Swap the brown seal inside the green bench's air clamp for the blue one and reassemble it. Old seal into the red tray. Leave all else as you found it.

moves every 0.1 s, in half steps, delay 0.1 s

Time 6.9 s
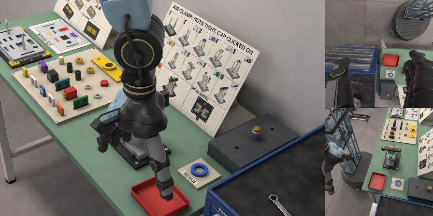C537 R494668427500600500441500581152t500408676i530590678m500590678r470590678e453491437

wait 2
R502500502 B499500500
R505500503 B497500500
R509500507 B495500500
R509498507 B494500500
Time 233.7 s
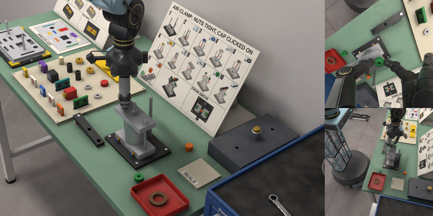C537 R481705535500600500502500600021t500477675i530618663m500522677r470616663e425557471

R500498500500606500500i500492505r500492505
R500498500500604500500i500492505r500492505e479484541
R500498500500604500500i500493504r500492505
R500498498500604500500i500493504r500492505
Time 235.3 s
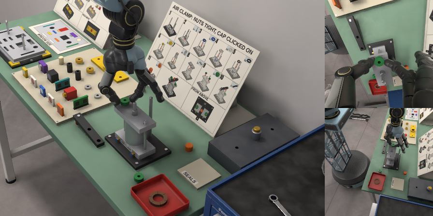C537 R481704535500600500590500543026t500475675i530602673m500525677r470600674e419551485

R498500500500396500500
R500500502500396500500m500499500e522520451
R500500500500398500500
R502500498500400500500t500498501i500512492m500501501r500515491
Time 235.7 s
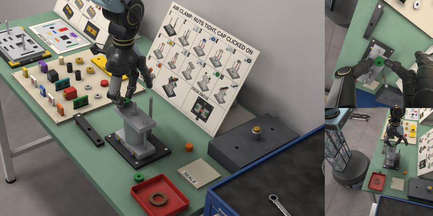C537 R481704535500600500535500594026t500475675i530602673m500525677r470600674e423554475

R500500500500422500500t500499501i500522484m500500501r500524483
R500500500500454500500t500507499i500516489m500489497r500518488
R500500500500508500500t500515495i500502499m500477492r500502499
R500500500500562500500t500518493i500492506m500472488r500492506e491488523
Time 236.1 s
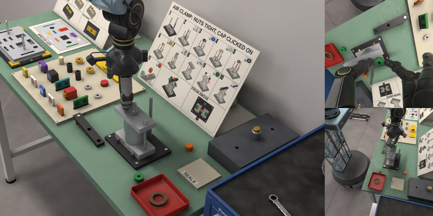C537 R481704535500600500480500598026t500475675i530619661m500524678r470620661e426558468

R498500500500594500500r500492506
R500500500500602500500t500517494i500492505m500473489r500492506
R500500500500604500500t500517494i500492505r500492505
R500500500500604500500i500492505r500492505
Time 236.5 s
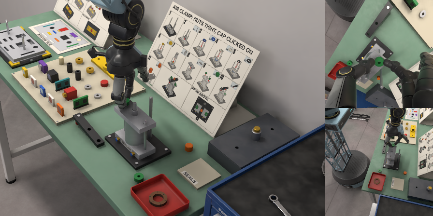C537 R481704535500600500535500594021t500478675i530611667m500522677r470612667e423555475

R500500500500604500500i500492505r500495503e481488541
R500500500500604500500t500516494i500492505m500474489r500494503
R500500498500604500500
R500500500500604500500t500515494i500496502m500475490
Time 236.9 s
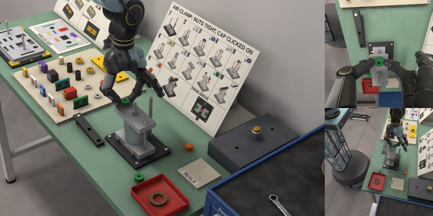C537 R481704535500600500590500543021t500478675i530602673m500522677r470604672e419552484

R500500498500604500500t500514495m500476491r500496502
R500500498500584500500t500507498i500500499m500488496r500499501
R500500498500552500500t500501500i500502499m500500501r500501499
R500500498500498500500t500499500m500501500e503502494
